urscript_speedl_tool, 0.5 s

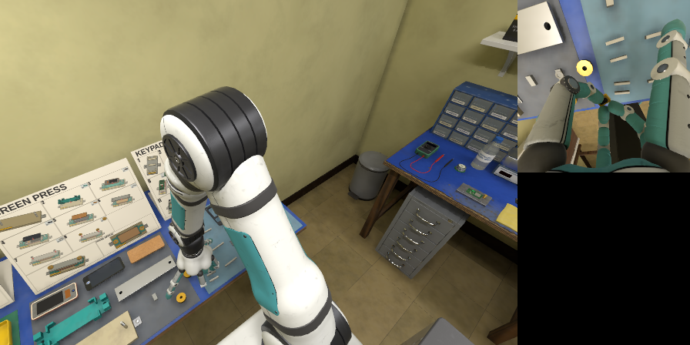R -190 794 373, -4 100 2, 88 4 -48, 12, tips 0 -14 133, 107 -35 135, 8 12 133, -8 12 133, -102 -33 138. Base. Camera 849, 0 69 73, 100 0 0

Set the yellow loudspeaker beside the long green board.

speedl(in_tool([0.244, 0.007, -0.015, -0.05, 0.03, 0.45]), a=5)
rq_move(255)
set_thumb([0.000, 0.000, 0.000])
set_index([0.000, 0.000, 0.000])
set_middle([0.000, 0.000, 0.000])
set_ring([0.000, 0.000, 0.000])
set_little([0.000, 0.000, 0.000])
set_base([0.000, 0.000, 0.000])
